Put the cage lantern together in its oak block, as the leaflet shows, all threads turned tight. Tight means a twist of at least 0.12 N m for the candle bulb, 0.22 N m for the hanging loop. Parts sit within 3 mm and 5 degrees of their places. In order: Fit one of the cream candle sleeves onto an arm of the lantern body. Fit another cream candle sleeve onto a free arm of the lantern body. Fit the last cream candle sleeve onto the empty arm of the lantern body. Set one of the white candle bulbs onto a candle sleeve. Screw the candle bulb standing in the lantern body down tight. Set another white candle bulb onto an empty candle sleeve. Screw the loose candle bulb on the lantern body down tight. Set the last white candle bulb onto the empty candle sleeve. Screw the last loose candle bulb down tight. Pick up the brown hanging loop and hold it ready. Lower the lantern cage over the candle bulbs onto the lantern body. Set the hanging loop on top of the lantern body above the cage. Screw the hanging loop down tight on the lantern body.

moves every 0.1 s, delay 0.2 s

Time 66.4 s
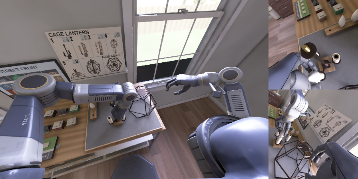C548 R553601338468594514414465538036t515521624i523572625m506572625r490540566l479539559e606606262 L477636323525593527586466539028t516475624i523432625m506431625r490457556l478458551e420558301

Lt500502500i500497500m500497500
Lt500503500i500496500m500496500
Li500498500
L499500498500500500500m500499500
L500500498500498500500
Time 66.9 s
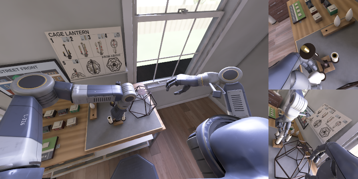C548 R553601338468594514414465538036t515521624i523572625m506572625r490540566l479539559e606606262 L477636323526593526586466537037t516479624i524428625m505427625r490457556l478458551e420558300

L500500498500487500500
L501499498500473500500
L501499498500460500500e508508503
L502500498500452500500
L503500498501448500500t500501500r500501501l500501501e503509502
